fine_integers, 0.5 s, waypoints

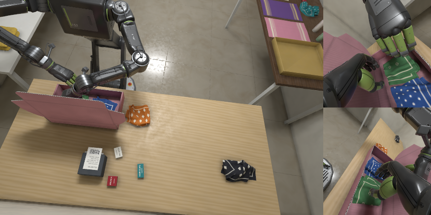R 405 -25 170, 8 -1 -100, 12 99 0, 45, tips 15 18 124, 21 77 125, 4 79 125, -13 79 121, -28 81 109. L 522 33 170, 7 1 -100, -14 99 0, 43, tips 15 -19 124, 21 -77 125, 4 -78 125, -13 -79 121, -27 -81 109. Base. Camera 925 460 1082, -43 5 -90, -9 99 10
40485,-2536,17048,1812,30527,-37,4489,1507,1803,12419,2122,7727,12533,373,7856,12527,-1261,7932,12139,-2792,8058,10872,52230,3295,17003,-2086,30663,30,4330,1512,-1891,12413,2097,-7692,12522,407,-7751,12490,-1287,-7928,12141,-2750,-8074,10919,0,0,0

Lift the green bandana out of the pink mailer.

43537,-5030,9396,-23,30086,-178,4748,1521,1539,12450,2121,7868,12532,370,7837,12524,-1264,7912,12136,-2791,8041,10873,53859,-4644,9478,-186,30213,112,4790,1516,-1547,12443,2095,-7890,12541,417,-7807,12524,-1290,-7909,12138,-2750,-8078,10917,0,-14,-1
